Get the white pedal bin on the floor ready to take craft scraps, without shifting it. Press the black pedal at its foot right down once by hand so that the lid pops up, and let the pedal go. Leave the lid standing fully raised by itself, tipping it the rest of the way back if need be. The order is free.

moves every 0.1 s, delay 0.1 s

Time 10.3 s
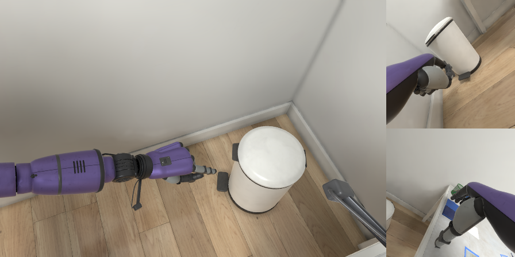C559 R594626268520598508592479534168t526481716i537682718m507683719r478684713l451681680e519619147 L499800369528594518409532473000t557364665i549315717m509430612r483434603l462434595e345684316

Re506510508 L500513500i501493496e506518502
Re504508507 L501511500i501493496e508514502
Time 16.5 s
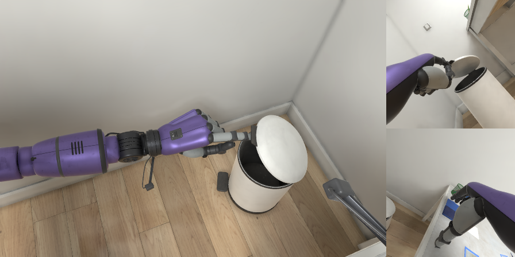C559 R594626268519598507592479534168t526481716i537682718m507683719r478684713l451681680e523624150 L535734374573565522435575490000t557364665i550308712m509430612r483434603l462434595e344689328

L543468495501499498500
L546473494502499499500
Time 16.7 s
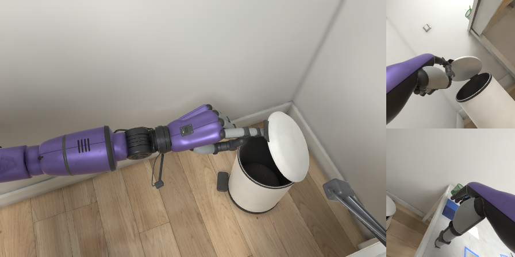C559 R594626268519598507592479534168t526481716i537682718m507683719r478684713l451681680e523624150 L544727373573565522435576490000t557364665i551308712m509430612r483434603l462434595e352690328

L549479493
L550483494
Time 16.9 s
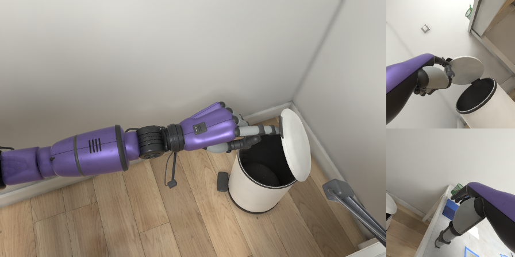C559 R594626268519598507592479534168t526481716i537682718m507683719r478684713l451681680e523624150 L555722372572565523435576491000t557364665i551307712m509430612r483434603l462434595e362690327

L550489493
L550492493
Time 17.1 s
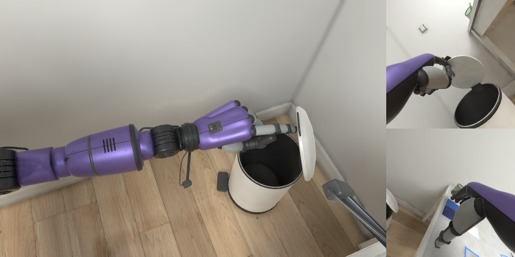C559 R594626268519598507592479534168t526481716i537682718m507683719r478684713l451681680e523625150 L566720371573565523435576491000t557364665i551307712m509430612r483434603l462434595e372689326

L544495494
L535497495
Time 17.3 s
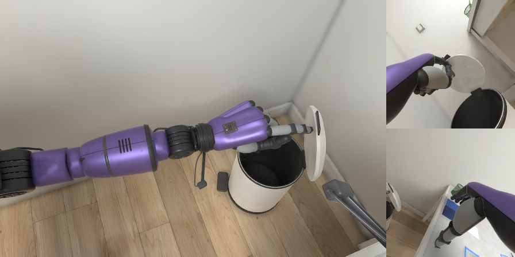C559 R594626268519598508592479534168t526481716i537682718m507683719r478684713l451681680e523625150 L576719370573565523435576491000t557364665i551307712m509430612r483434603l462434595e383687325

L524499496
L518499497
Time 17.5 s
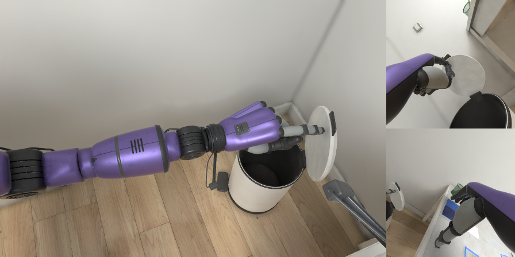C559 R594626268519598507592479534168t526481716i537682718m507683719r478684713l451681680e523625150 L582719369573565523435576491000t557364665i551307712m509430612r483434603l462434595e389685324

L511499498i500501500
L504499499
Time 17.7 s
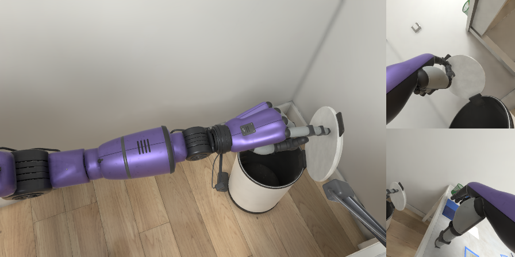C559 R594626268519598507592479534168t526481716i537682718m507683719r478684713l451681680e523624150 L585718368573564523436576491000t557364665i551307712m509430612r483434603l462434595e392684323

hold
hold
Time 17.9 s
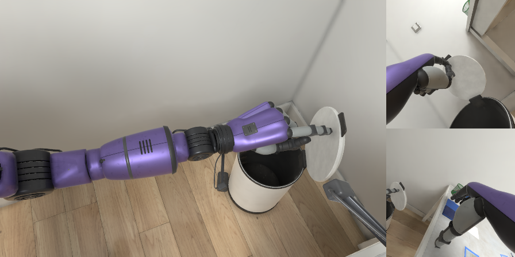C559 R594626268519598507592479534168t526481716i537682718m507683719r478684713l451681680e523624150 L585718368573564523436576491000t557364665i551308712m509430612r483434603l462434595e392684323

hold
hold
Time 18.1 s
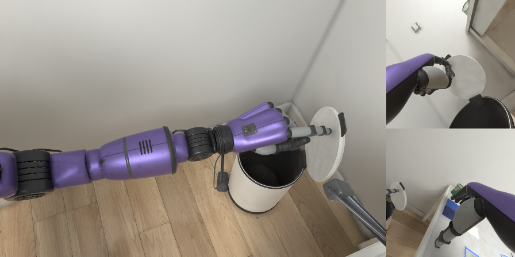C559 R594626268519598507592479534168t526481716i537682718m507683719r478684713l451681680e523624150 L585719368573564523436576491000t557364665i551308712m509430612r483434603l462434595e392685323

hold
L499499500
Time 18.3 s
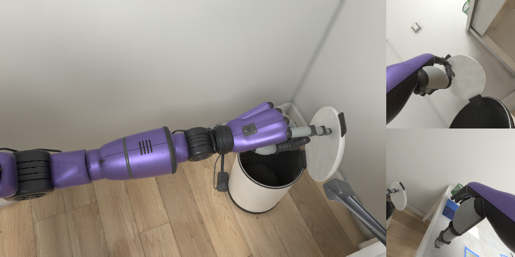C559 R594626268519598507592479534168t526481716i537682718m507683719r478684713l451681680e523624150 L585719368573564523436576491000t557364665i551308712m509430612r483434603l462434595e392684323

hold
L499499500
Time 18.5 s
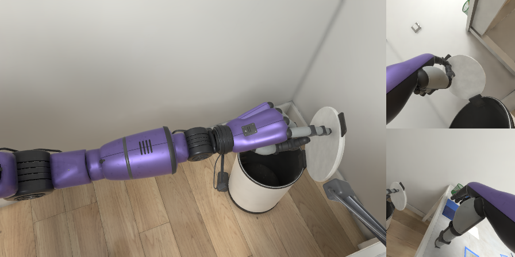C559 R594626268519598507592479534168t526481716i537682718m507683719r478684713l451681680e523624150 L585719369573564524436576491000t557364665i551308712m509430612r483434603l462434595e392684323

hold
hold
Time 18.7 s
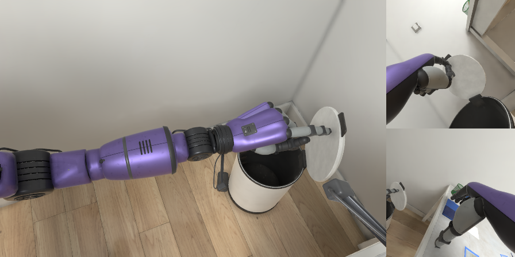C559 R594626268519598507592479534168t526481716i537682718m507683719r478684713l451681680e523624150 L585719369573564523436576491000t557364665i551308712m509430612r483434603l462434595e392684323

L482494499
L465489499
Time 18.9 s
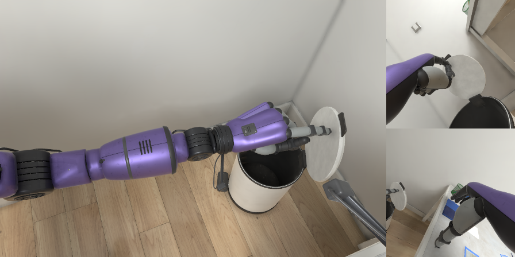C559 R594626268519598507592480534168t526481716i537682718m507683719r478684713l451681680e523624150 L583718369573565524436576491000t557364665i551307712m509430612r483434603l462434595e390685323

L452485499
L449484498
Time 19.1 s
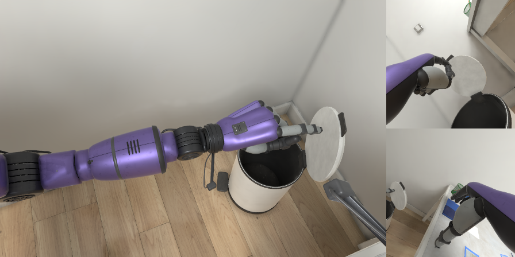C559 R594626268519598507592480534168t526481716i537682718m507683719r478684713l451681680e523624150 L573715369573564524436576491000t557364665i551308712m509430612r483434603l462434595e379688323

L447485498
L447485498
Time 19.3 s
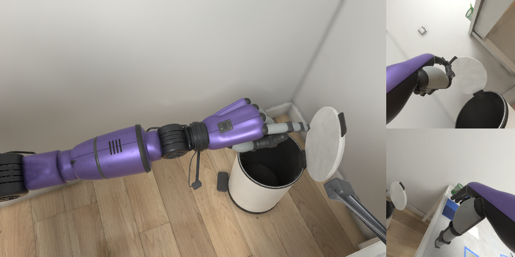C559 R594626268519598507592480534168t526481716i537682718m507683719r478684713l451681680e523624150 L561712368573564524436576491000t557364665i551308712m509430612r483434603l462434595e367691323

L447485498
L448486499
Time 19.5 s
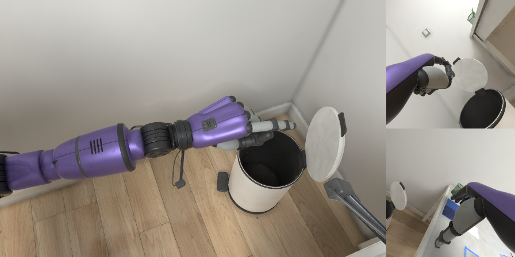C559 R594626268519598507592480534168t526481716i537682718m507683719r478684713l451681680e523624150 L549709368573564524436576491000t557364665i551308712m509430612r483434603l462434595e355691324

L457487499
L469490499
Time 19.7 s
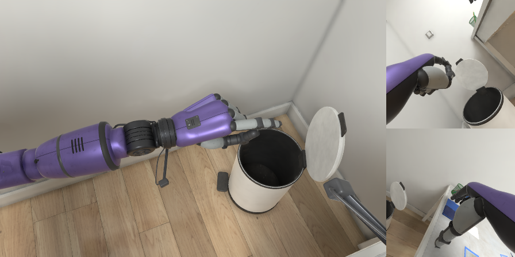C559 R594626268519598507592480534168t526481716i537682718m507683719r478684713l451681680e523624150 L539706368573564524436576491000t557364665i551308712m509430612r483434603l462434595e345691324

L484495499
hold
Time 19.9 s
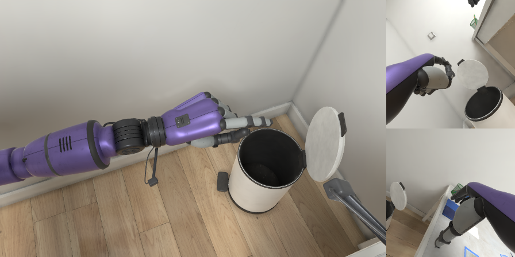C559 R594626268519598507592480534168t526481716i537682718m507683719r478684713l451681680e523624150 L535705368573564524436576491000t557364665i551308712m509430612r483434603l462434595e341691325

L500499500
hold
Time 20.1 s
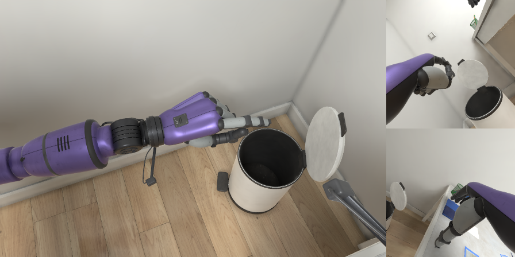C559 R594626268519598507592479534168t526481716i537682718m507683719r478684713l451681680e523624150 L536705368573564524436576491000t557364665i551308712m509430612r483434603l462434595e341691325

hold
Lt500511514i498502502m500502508r500500501
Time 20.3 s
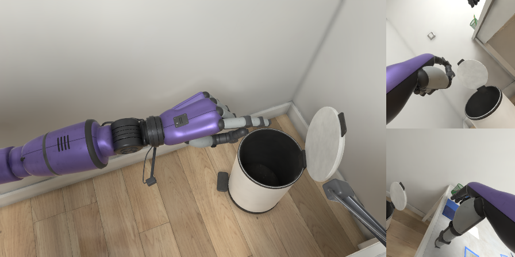C559 R594626268519598507592479534168t526481716i537682718m507683719r478684713l451681680e523624150 L536705368573564524436576491000t557364665i551308712m509430612r483434603l462434595e341690325

Lt495544539i493506504m500498543r500505524l502505508
Lt483609554i489508505m499456590r497484578l503505547
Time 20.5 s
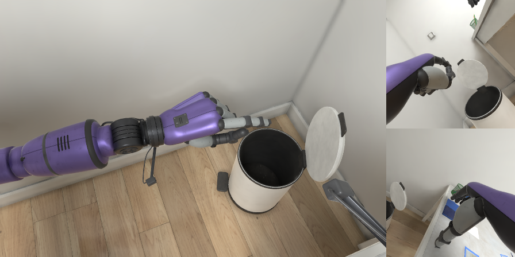C559 R594626268519598507592479534168t526481716i537682718m507683719r478684713l451681680e523624150 L535705368573564524436576491000t556378683i548310714m509433627r483437609l462436597e341690325

Lt479623538i489504503m498399593r491420605l496465587
Lt477602510i493505503m498406556r494391579l484399578
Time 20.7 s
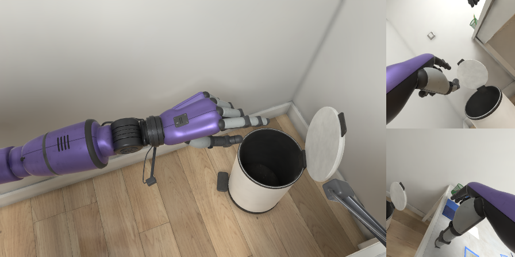C559 R594626268519598507592479534168t526481716i537682718m507683719r478684713l451681680e523624150 L536705368573565523436576491088t542464723i540314717m508386706r480415687l463437650e341690325

Lt484552494r497410527l487386532
Lt491523494m500474499r503461500l496427495
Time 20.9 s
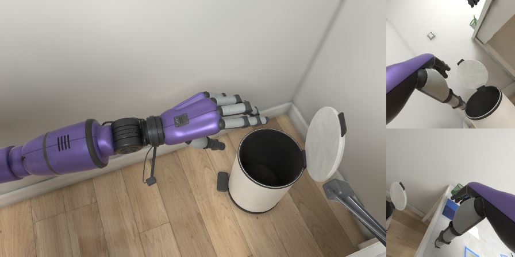C559 R594626268519598507592479534168t526481716i537682718m507683719r478684713l451681680e523624150 L536705368573564523436576491158t530510719i537317718m507334720r477336716l450347691e341690326

Lm500483499r502480497l502477492
Ll501492496
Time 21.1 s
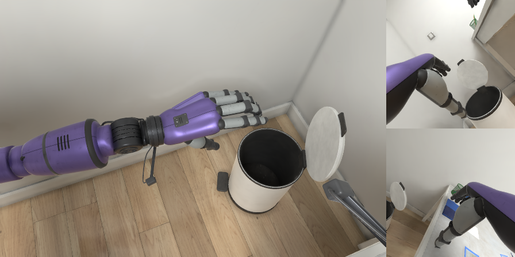C559 R594626268519598507592479534168t526481716i537682718m507683719r478684713l451681680e523624150 L536705368573564523436576491168t527517717i537318718m507324720r478326714l451325683e341690326

Lr500493499l500495497
hold
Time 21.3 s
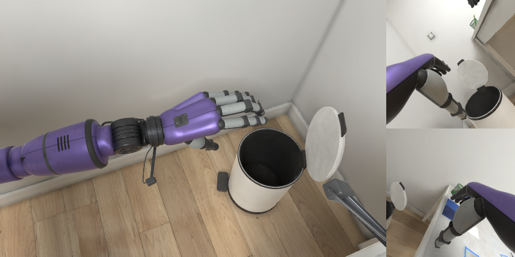C559 R594626268519598507592479534168t526481716i537682718m507683719r478684713l451681680e523624150 L536705368573564523436576491168t526518716i537318718m507317719r478317713l451321681e341690325

hold
hold
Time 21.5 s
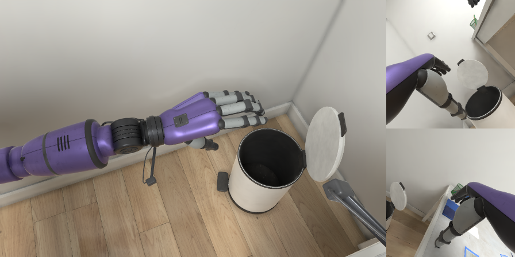C559 R594626268519598507592479534168t526481716i537682718m507683719r478684713l451681680e523624150 L536705368573564523436576491168t526519716i537318718m507317719r478316713l452322682e341690325

hold
hold
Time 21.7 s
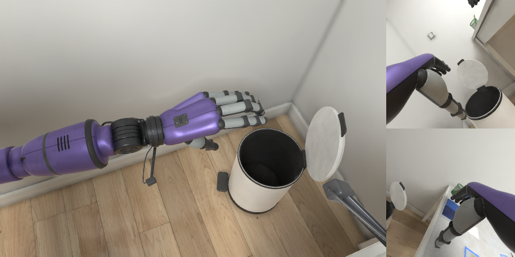C559 R594626268519598507592479534168t526481716i537682718m507683719r478684713l451681680e523624150 L536705368573564523436576491168t526519716i537318718m507317719r478316713l452322682e341690325

hold
hold
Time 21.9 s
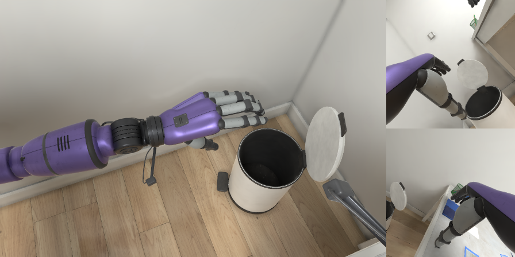C559 R594626268519598507592479534168t526481716i537682718m507683719r478684713l451681680e523624150 L536705368573564523436576491168t526519716i537318718m507317719r478316713l452322682e341690325

hold
hold
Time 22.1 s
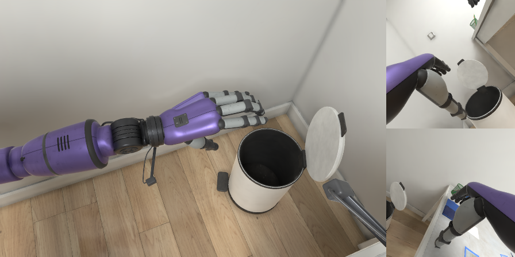C559 R594626268519598507592479534168t526481716i537682718m507683719r478684713l451681680e523624150 L536705368573564523436576491168t526519716i537318718m507317719r478316713l452322682e341690325

hold
hold
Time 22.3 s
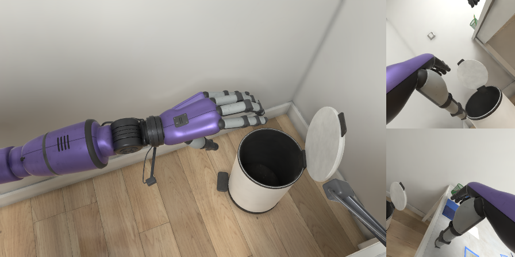C559 R594626268519598507592479534168t526481716i537682718m507683719r478684713l451681680e523624150 L536705368573564523436576491168t526519716i537318718m507317719r478316713l452322682e341690325

hold
hold
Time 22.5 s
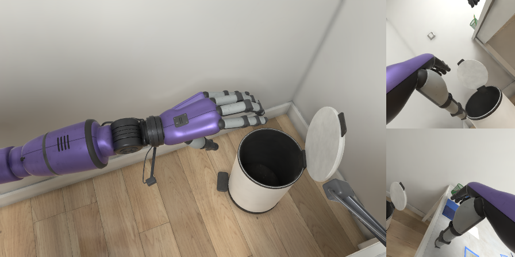C559 R594626268519598507592479534168t526481716i537682718m507683719r478684713l451681680e523624150 L536705368573564523436576491168t526519716i537318718m507317719r478316713l452322682e341690325

hold
hold
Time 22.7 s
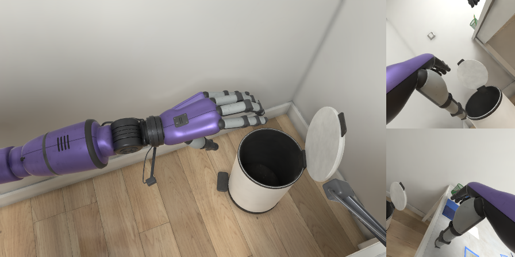C559 R594626268519598507592479534168t526481716i537682718m507683719r478684713l451681680e523624150 L536705368573564523436576491168t526519716i537318718m507317719r478316713l452322682e341690325

hold
hold
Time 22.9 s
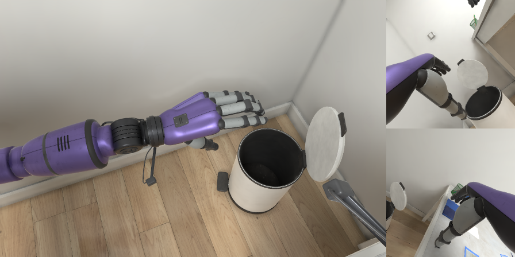C559 R594626268519598507592479534168t526481716i537682718m507683719r478684713l451681680e523624150 L536705368573564523436576491168t526519716i537318718m507317719r478316713l452322682e341690325

hold
hold
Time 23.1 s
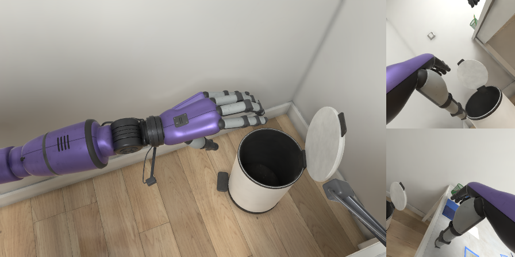C559 R594626268519598507592479534168t526481716i537682718m507683719r478684713l451681680e523624150 L536705368573564523436576491168t526519716i537318718m507317719r478316713l452322682e341690325

hold
hold
